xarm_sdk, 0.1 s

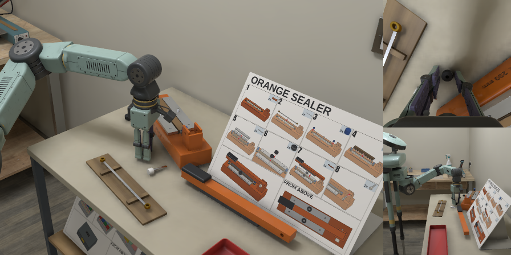R 643 -154 864, 0 0 -100, 92 40 0, 34. Base. Camera -86 -970 1630, 63 56 -53, 68 -73 3
arm.set_servo_cartesian([643.2, -154.2, 864.3, -180.0, 0.1, 113.3])
arm.set_gripper_position(241)
base.move(0.0, 0.0, 0.0)

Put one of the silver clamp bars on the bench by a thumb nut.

arm.set_servo_cartesian([643.2, -154.2, 874.3, -180.0, 0.2, 113.3])
base.move(-0.2, 0.0, 0.0)
